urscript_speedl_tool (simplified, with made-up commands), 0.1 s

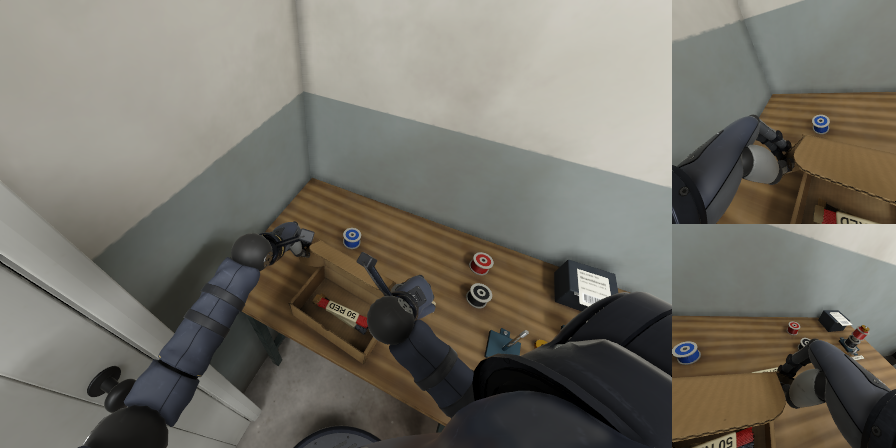R 143 624 318, -14 92 36, 88 -5 47, 0, tips 15 40 124, 23 52 125, 6 56 125, -10 43 56, -22 42 51. L -77 624 436, 38 92 9, 10 5 -99, 0, tips 16 -39 124, 25 -54 126, 5 -51 124, -10 -43 56, -22 -41 51. Base. Head -24 50. Camera 803, 0 77 64, 100 0 0

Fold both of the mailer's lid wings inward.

right: speedl(in_tool([-0.025, -0.016, -0.011, -0.03, 0.04, 0.06]), a=5)
right: rq_move(255)
right: set_thumb([0.000, 0.000, 0.000])
right: set_index([0.000, 0.000, 0.000])
right: set_middle([0.000, 0.000, 0.000])
right: set_ring([0.000, 0.000, 0.000])
right: set_little([0.000, 0.000, 0.000])
left: speedl(in_tool([0.014, 0.003, 0.009, -0.03, 0.02, 0.08]), a=5)
left: rq_move(255)
left: set_thumb([0.000, 0.000, 0.000])
left: set_index([0.000, 0.000, 0.000])
left: set_middle([0.000, 0.000, 0.000])
left: set_ring([0.000, 0.000, 0.000])
left: set_little([0.000, 0.000, 0.000])
set_base([0.000, 0.000, 0.00])
set_head([0.00, 0.00])
